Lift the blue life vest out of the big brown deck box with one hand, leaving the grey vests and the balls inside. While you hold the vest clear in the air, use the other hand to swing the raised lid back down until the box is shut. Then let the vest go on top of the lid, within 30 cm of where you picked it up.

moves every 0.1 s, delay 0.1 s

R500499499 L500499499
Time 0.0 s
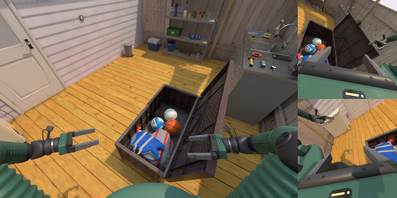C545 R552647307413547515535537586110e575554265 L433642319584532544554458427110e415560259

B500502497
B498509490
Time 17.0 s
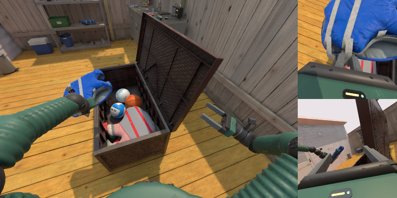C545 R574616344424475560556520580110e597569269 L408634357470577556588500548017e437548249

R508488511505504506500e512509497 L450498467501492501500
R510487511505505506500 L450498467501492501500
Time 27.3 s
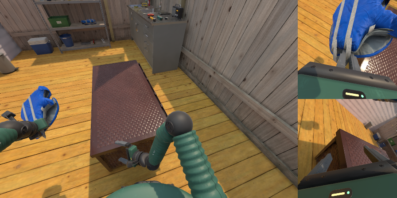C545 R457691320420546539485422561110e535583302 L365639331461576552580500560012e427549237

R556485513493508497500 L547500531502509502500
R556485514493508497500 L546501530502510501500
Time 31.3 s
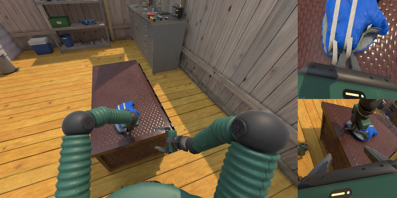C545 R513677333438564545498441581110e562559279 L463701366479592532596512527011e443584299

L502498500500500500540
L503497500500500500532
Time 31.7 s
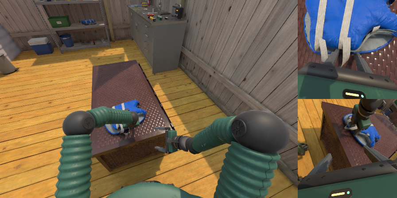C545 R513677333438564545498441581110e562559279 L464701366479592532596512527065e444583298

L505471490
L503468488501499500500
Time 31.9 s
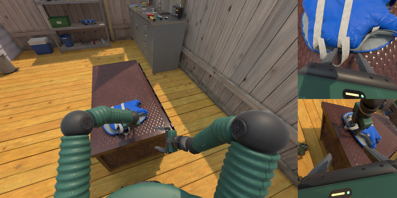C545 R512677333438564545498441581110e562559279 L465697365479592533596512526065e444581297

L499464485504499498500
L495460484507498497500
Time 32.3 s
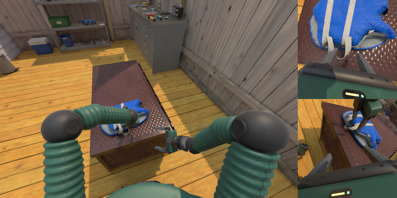C545 R512677333438564545498441581110e562559279 L465682359481591538595508529065e443568287

L491468486507498497500
L494479491504498498500
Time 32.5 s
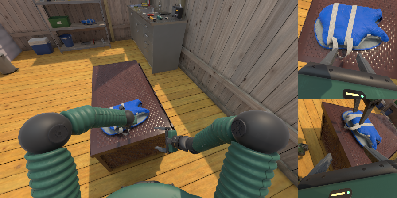C545 R512677334438564545498441581110e562559280 L463674356483588544595503530065e442560278

L497489495502499499500
L498496498
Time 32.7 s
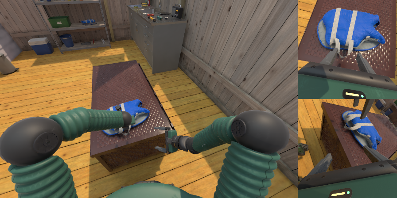C545 R512677334438564545498441581110e562559280 L461669354484587547595501532065e443557273

hold
hold
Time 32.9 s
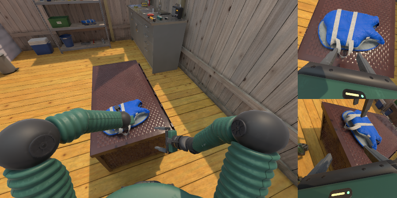C545 R512677334438564545498441581110e562559280 L461668354484586547595500532065e443556271

hold
hold
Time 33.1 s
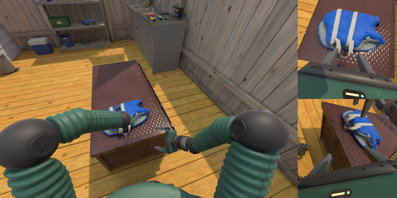C545 R513677334438564545498441581110e562559280 L461668354484587547595500532065e443556271

hold
hold
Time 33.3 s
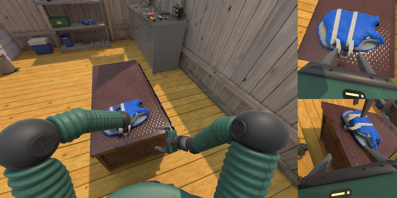C545 R513677334438564545498441581110e562559280 L461668354484587547595500532065e443556271

hold
hold
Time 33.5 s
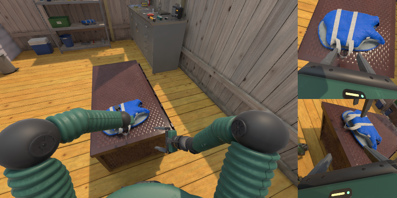C545 R513677334438564545498441581110e562559280 L461668354484587547595500532065e443556271

hold
hold
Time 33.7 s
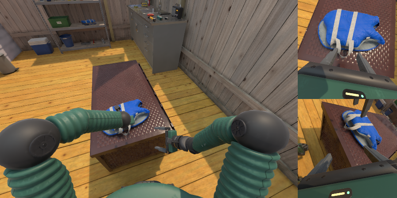C545 R513677334438564545498441581110e562559280 L461668354484587547595500532065e443556271

done
